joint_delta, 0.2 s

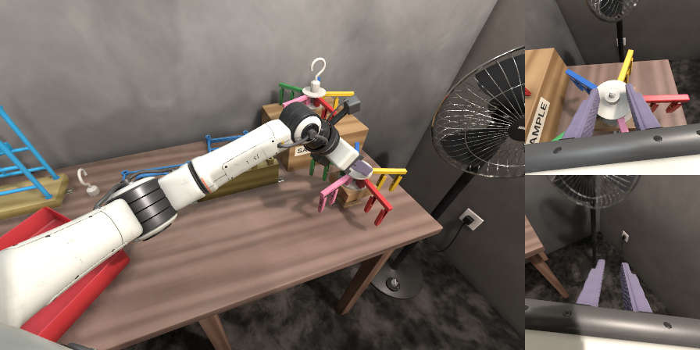R joints 103 112 -101 114 -101 43 10, 449 -564 216, 76 -7 -64, -9 -100 0, 28. L joints 58 10 -52 73 -130 56 -1, 663 -63 140, 52 -55 -65, -73 -68 0, 46. Torso joints 372. Base. Head 18 44. Camera 148 26 545, 68 22 -69, 31 -95 0

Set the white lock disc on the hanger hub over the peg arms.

L512501503509504516507500 E499500
